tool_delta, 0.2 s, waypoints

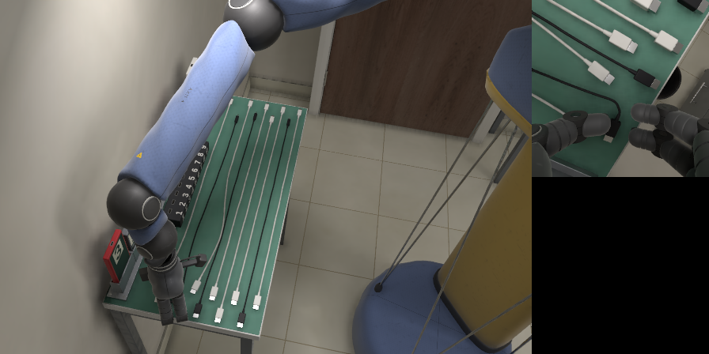R -163 1064 466, 1 100 0, 23 -1 -97, 20, tips 0 -22 158, 15 21 160, -15 20 160. Base. Camera 1889, 3 79 61, 100 -4 0

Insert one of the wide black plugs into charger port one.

R498499502500499508495t500504499i500497499m500498499 B500500500
